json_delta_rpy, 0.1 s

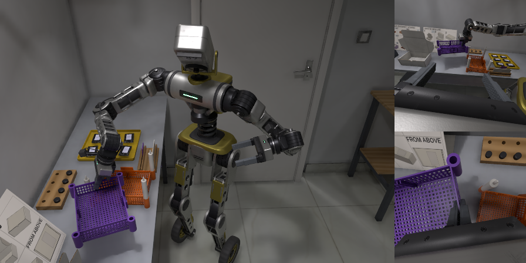R 566 -150 191, 34 -25 -91, -59 -80 0, 3. L 275 310 345, 56 -79 -27, -83 -54 -14, 110. Base. Camera 1125 687 1070, -70 -45 -56, -54 84 -1

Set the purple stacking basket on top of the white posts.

{"right": {"position": {"x": -1.6, "y": -6.6, "z": 21.9}, "rotation": {"roll": -0.1, "pitch": -0.3, "yaw": 1.7}, "grip": 0.00}}
